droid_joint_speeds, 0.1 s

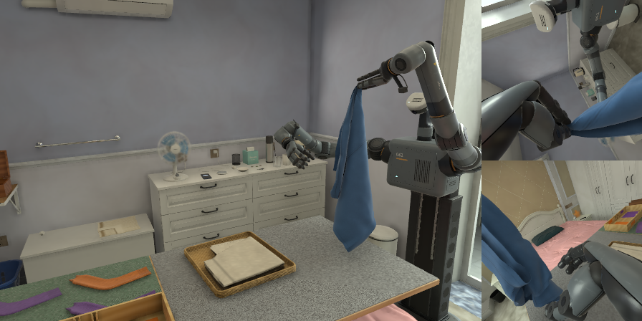R joints 50 70 -17 85 131 -80 21, 580 -230 1203, -42 75 -51, 88 47 -2, 64, tips 17 7 123, 27 87 125, 6 87 125, -16 87 121. L joints 108 33 -6 48 123 -103 -104, 528 1 1526, 32 -88 -34, 94 34 0, 0, tips 16 -33 122, 23 -47 124, 6 -45 124, -13 -48 121. Torso joints 640. Base. Camera 1615 845 1541, -51 -83 -22, -85 53 -3

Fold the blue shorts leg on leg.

[0.06, -0.26, -0.03, -0.11, 0.12, 0.01, 0.12, 0.34, 0.000, 0.000, 0.000, 0.000, 0.000, 0.000, 0.000, 0.000, 0.000, 0.000, 0.000, 0.000, -0.01, 0.00, 0.00, 0.02, 0.00, 0.01, 0.01, 1.00, 0.000, 0.000, 0.000, 0.000, 0.000, 0.000, 0.000, 0.000, 0.000, 0.000, 0.000, 0.000, 0.000, 0.000, 0.000, 0.00]
